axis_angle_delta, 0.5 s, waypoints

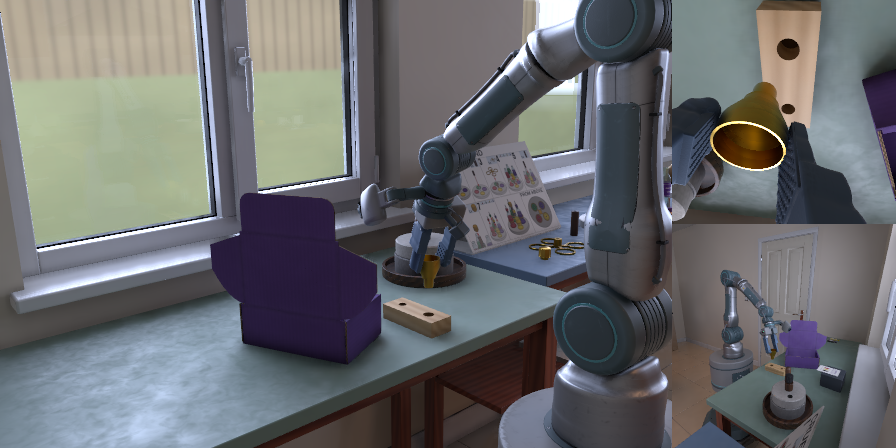R 449 85 136, 41 0 -91, -1 100 0, 44. Base. Camera -608 656 516, 91 -34 -24, -36 -93 -3

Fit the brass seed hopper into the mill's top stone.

position: 14.4 -7.9 10.5; rotation: 0.00 0.01 -1.00 18.9; gripper: 3.3
base: 0.0 0.0 0.0
